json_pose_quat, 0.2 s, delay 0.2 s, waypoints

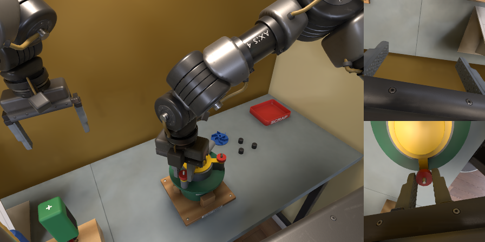R 400 100 960, 0 0 -100, -73 -68 0, 25. L 532 343 1087, 0 0 -100, 0 100 0, 110. Camera 70 231 1432, 71 -29 -65, -41 -91 -4
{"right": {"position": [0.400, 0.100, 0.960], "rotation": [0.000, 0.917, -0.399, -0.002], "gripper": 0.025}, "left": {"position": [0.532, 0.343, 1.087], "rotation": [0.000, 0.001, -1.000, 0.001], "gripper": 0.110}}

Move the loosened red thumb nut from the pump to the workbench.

{"right": {"position": [0.401, 0.099, 0.961], "rotation": [-0.001, 0.991, -0.131, 0.002], "gripper": 0.000}}
